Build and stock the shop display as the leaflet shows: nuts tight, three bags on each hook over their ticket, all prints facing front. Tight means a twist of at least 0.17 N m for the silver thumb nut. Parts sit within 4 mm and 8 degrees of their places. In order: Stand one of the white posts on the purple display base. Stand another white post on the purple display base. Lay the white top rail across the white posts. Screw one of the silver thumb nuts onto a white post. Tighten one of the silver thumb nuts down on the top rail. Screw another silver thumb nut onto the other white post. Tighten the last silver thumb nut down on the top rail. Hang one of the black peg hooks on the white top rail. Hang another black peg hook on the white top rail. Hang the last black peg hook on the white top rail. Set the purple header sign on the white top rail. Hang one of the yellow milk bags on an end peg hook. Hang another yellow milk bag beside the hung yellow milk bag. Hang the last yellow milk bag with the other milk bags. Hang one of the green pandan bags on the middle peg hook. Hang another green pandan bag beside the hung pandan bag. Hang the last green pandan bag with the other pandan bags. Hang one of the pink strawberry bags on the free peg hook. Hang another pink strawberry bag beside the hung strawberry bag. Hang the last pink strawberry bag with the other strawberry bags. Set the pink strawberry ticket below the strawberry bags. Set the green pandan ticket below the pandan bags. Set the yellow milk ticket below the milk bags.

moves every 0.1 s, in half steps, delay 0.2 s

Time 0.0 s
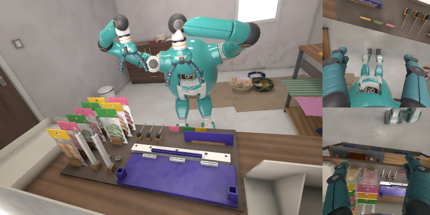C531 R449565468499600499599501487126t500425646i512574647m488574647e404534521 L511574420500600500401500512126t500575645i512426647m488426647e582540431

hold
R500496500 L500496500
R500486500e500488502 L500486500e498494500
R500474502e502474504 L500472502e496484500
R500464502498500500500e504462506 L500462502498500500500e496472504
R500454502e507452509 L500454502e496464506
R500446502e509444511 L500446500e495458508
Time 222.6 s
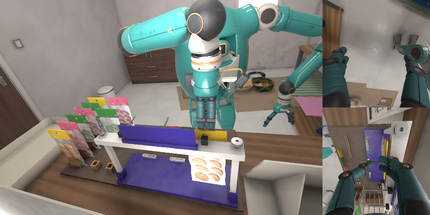C531 R517566335499600500473500404011t500485645i512513647m488513646e471520391 L647678444500600499400500502126t500575645i512426647m488426647e691559452

hold
hold
hold
hold
R499488512e490486505
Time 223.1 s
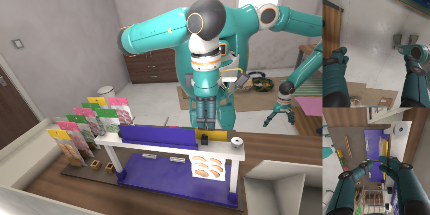C531 R517566335499600500473500404011t500485645i512513647m488513646e471520391 L647678444500600499400500502126t500575645i512426647m488426647e691559452

R496476524t500498500i500502500m500502500
R486472531498498498500
R468480532
R440490528500500500500
R416498527500502500500
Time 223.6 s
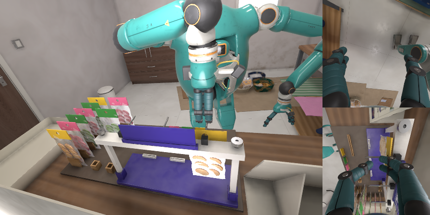C531 R515561340500600499473499404014t500484645i512515647m488515646e463517395 L647678444500600499400500502126t500575645i512426647m488426647e691559452

R404502526
R400504525498500500500
R400504525
R398504525e440492558
R398504525500500502500
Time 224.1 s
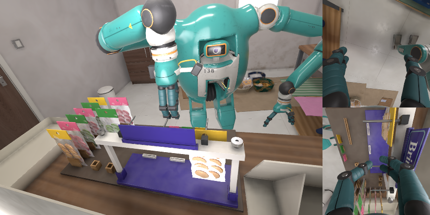C531 R491561347499600497473497404015t500483645i512515647m488515646e444517407 L647678444500600499400500502126t500575645i512426647m488426647e691559452

R400504525
R400506527500502500500
R398502527498502500500
R398502525
R400504525498500502500
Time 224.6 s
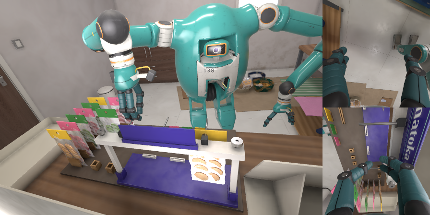C531 R464562353499600496472496404015t500483645i512515647m488515646e431516423 L647678444500600499400500502126t500575645i512426647m488426647e691559452

R400504525
R400504525
R400504525498500500500
R398504527
R398502527498502502500e490484537
